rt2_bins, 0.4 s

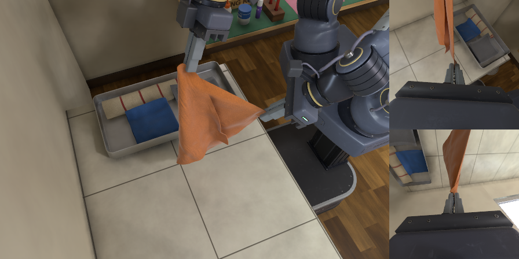R 587 52 429, 37 23 -90, -12 97 20, 2. L 433 133 282, 51 -34 -79, -56 -83 -1, 2. Base. Camera 730 455 874, -18 -50 -85, -93 36 -1

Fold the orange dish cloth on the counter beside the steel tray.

0 127 131 124 158 147 95 255 123 149 139 138 142 111 254 128 128 128
